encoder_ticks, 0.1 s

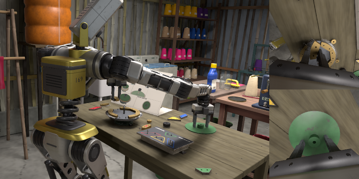R joints 62 49 -63 47 -107 82 -45, 518 -481 21, 0 0 -100, 65 -76 0, 66. L joints 97 15 -102 105 -86 79 -47, 365 -1 132, 0 0 -100, 70 -71 0, 25. Torso joints 411. Base. Camera -916 -807 534, 86 46 -22, 48 -87 6
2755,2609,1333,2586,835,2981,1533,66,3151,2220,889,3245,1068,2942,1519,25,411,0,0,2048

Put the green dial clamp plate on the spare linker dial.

2755,2610,1333,2587,835,2981,1533,26,3151,2220,890,3245,1069,2943,1519,0,411,0,0,2048
